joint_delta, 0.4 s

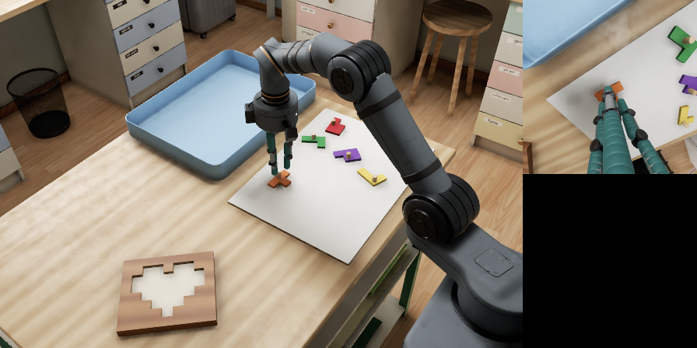R joints 19 -9 40 76 -21 76 -43, 636 -123 61, -1 0 -100, 21 -98 -1, 27. Torso joints 652. Camera 24 652 957, 48 -55 -68, -78 -62 -5

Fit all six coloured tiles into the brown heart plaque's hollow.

R500498506522512465514494
